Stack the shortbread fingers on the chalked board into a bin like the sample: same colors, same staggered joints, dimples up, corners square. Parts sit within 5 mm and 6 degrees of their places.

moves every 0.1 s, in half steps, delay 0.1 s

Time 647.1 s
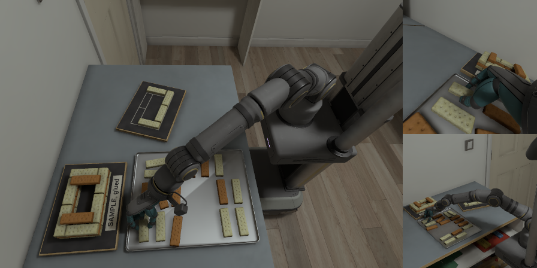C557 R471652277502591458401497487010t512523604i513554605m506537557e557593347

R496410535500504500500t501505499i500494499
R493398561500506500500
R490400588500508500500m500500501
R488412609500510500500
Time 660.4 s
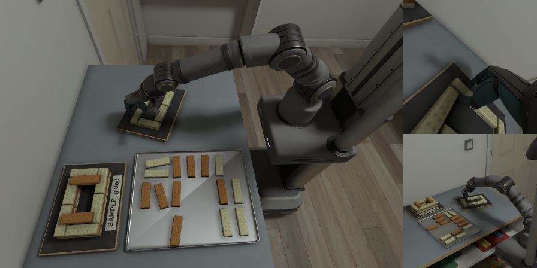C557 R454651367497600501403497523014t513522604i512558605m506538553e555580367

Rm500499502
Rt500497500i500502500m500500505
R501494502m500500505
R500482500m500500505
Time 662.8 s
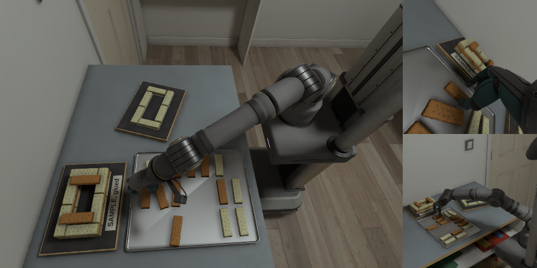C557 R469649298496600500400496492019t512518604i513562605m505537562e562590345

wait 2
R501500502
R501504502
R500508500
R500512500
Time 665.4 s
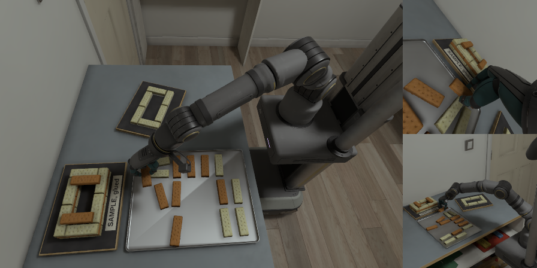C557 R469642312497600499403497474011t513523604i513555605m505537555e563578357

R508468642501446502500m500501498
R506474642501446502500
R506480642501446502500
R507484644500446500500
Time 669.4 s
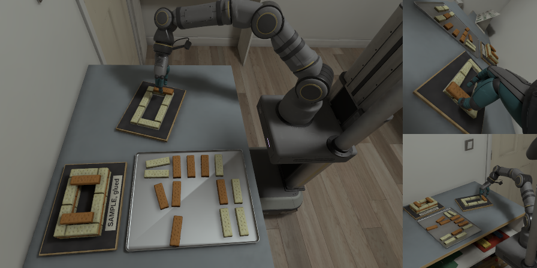C557 R474643394499600497476497403019t513518605i513561605m505537560e553585408

R522450395500520500500
R529464372500530500500m500500501
R530478365500538500500
R530490365497544499500
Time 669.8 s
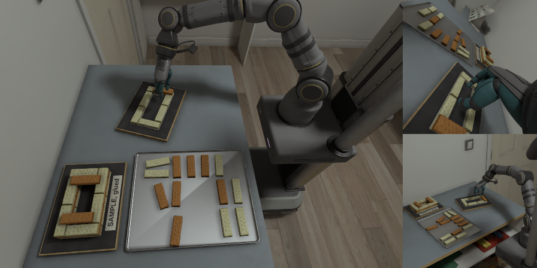C557 R477636378499600497464497407019t513518605i513562605m505537562e559576402

R530498374497548499500
R528502384498550501500
R526506393500550500500
R523508401500550500500
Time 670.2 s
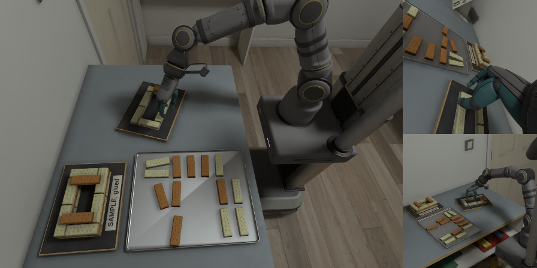C557 R482636357498600497441497419019t513518605i513562605m505536562e568567393

R520512409500550500500
R518514415500550500500
R518516419500550500500
R518516424500550500500
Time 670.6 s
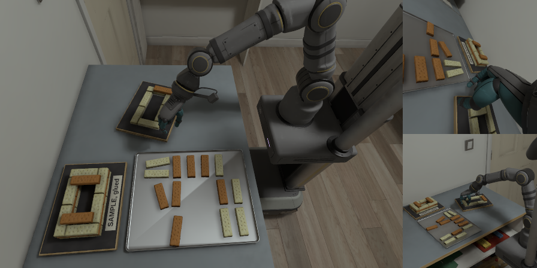C557 R485638343498600498421497438019t513518605i513562605m505536562e574564385

R517518426498552501500
R516522429498552501500
R514524430498552501500
R512528435499548503500
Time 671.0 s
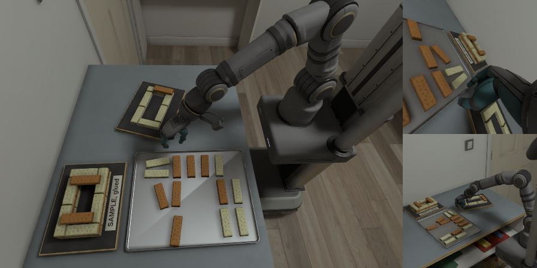C557 R488641331498600499407498462019t513518605i513562605m505536562e577563376

R511532442501544502500
R509534456501536502500
R505538469499526503500
R503530483499516503500
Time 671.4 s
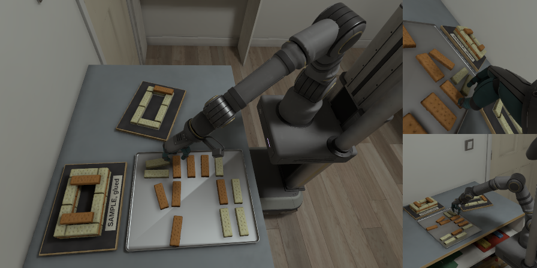C557 R490647322497600500401497485019t513518605i513562605m505536562e578566364

hold
R501506497500504500500
hold
hold
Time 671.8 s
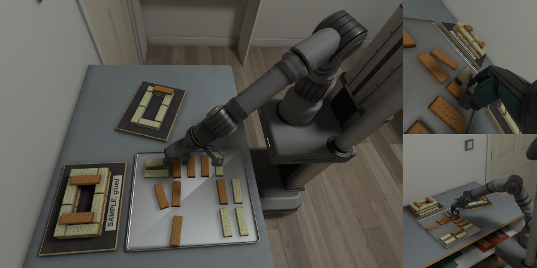C557 R490650321496600500401496490019t513518605i513562605m505536562e578567360

hold
R501502502
R501506502500502500500
R501510502500504500500
R501514502
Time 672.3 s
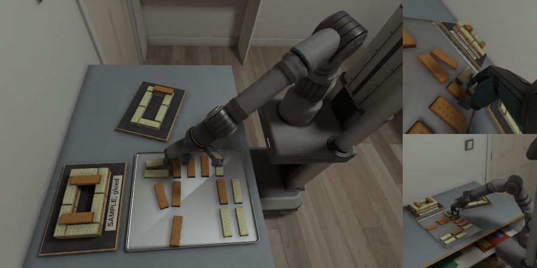C557 R490650320496600500401496490019t513518605i513562605m505536562e578567360

R501514502
R499516503
R498514501t500503500i500497500
R498512501t500505500i500494500
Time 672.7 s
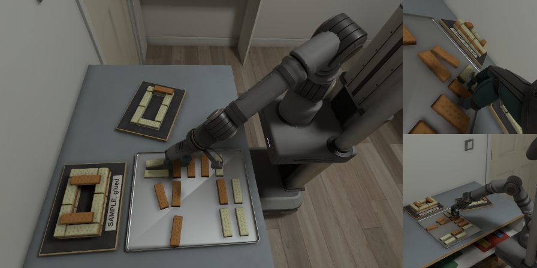C557 R490652321496600500400496492019t513518605i513562605m505536562e578568358

Rt500505500
Rt500505500i500494500
Rt500504500i500494500
Rt500502499i500496499
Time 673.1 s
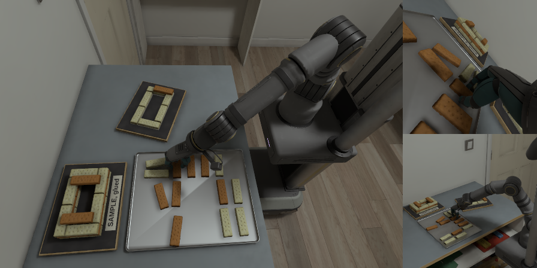C557 R490654320496600500400496492012t513522605i513557606m505536562e578569358

Rt501506498i501493497m500500498
R501502502t501509497i502490496m500500497
Ri501492498
Rt501510498i501492498m500500497
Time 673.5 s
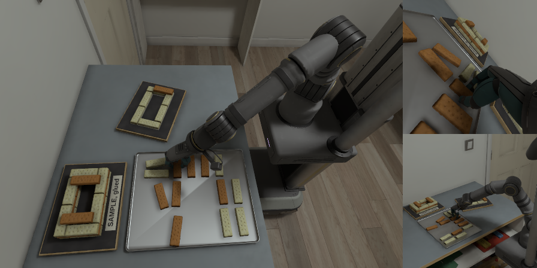C557 R490654320496600500400496492011t513522604i513555605m505537561e578569358

R499492503i501491498
R499478503m500500497
R496458515500502500500
R492442535500506500500
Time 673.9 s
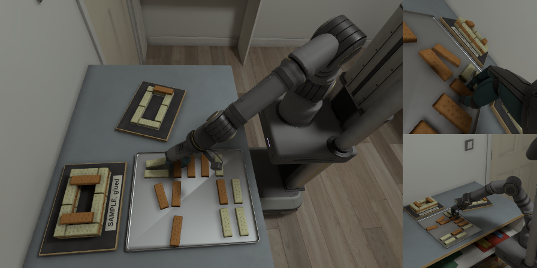C557 R490653321496600500400496492010t513523604i513555605m505537557e578568358

R484436565499510498500m500500498
R477436594499514498500
R471444619500518500500
R468454631500520500500t500509498m500501498
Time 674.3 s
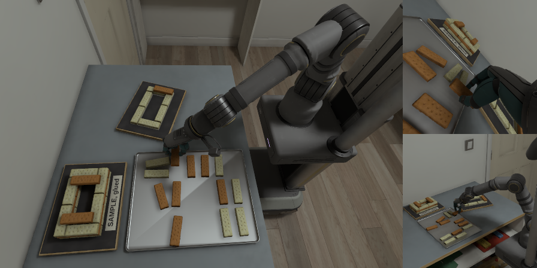C557 R488644328497600500400497496010t513523604i513555605m505537555e580565364

R469466638500522500500
R469474642500522500500
R467484643500522500500
R467494643500522500500
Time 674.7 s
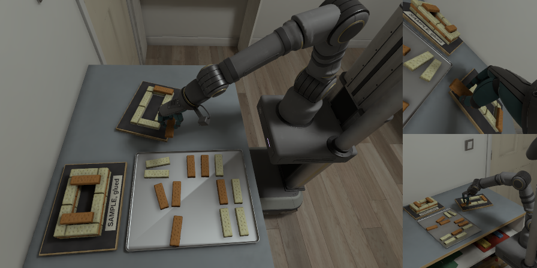C557 R483638350497600500400497508011t512523604i513555605m505538553e581562372

R469506638500522500500
R470518626500520500500
R477528603502516499500
R482536572502512499500
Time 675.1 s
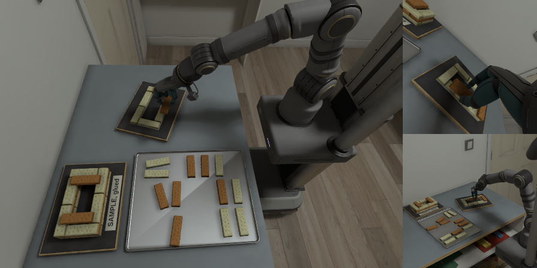C557 R478638371497600500402497519011t512523604i513555605m505538553e578563376

R490534544
hold
hold
hold
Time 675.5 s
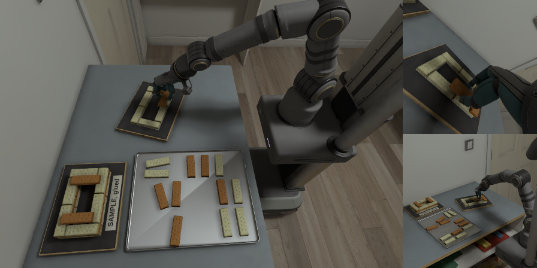C557 R476643381497600501403497524011t512523604i513555605m505538553e574564376

hold
hold
R500504500
R500508500
R499512498
